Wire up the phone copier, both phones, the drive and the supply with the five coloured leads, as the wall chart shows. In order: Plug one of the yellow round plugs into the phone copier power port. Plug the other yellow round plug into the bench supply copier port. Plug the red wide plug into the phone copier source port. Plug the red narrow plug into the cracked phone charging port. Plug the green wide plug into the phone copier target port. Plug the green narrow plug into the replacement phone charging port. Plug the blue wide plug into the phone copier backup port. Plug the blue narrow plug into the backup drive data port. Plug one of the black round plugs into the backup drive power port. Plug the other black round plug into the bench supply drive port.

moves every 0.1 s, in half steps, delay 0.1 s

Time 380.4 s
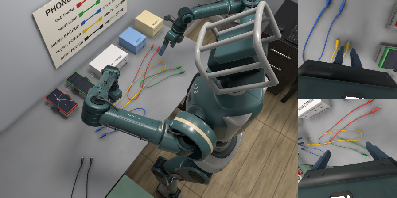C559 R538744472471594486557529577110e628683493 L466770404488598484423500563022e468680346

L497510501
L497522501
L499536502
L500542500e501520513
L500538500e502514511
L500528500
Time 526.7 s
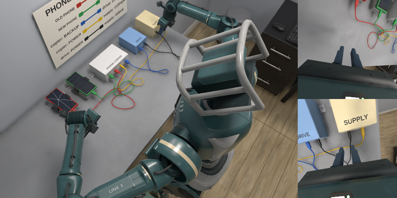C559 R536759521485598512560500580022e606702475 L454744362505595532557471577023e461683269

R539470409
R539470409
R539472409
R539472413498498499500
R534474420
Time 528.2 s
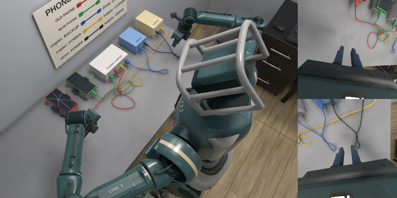C559 R551747486485598512560500580022e633693467 L454744362505595532557471577023e461683269

hold
hold
hold
hold
hold
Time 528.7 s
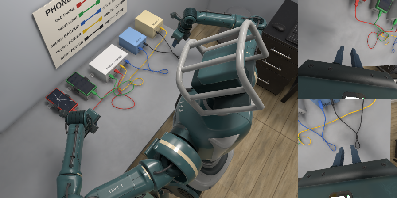C559 R551747486485598512560500580022e633693467 L454744362505595532557471577023e461683269

done
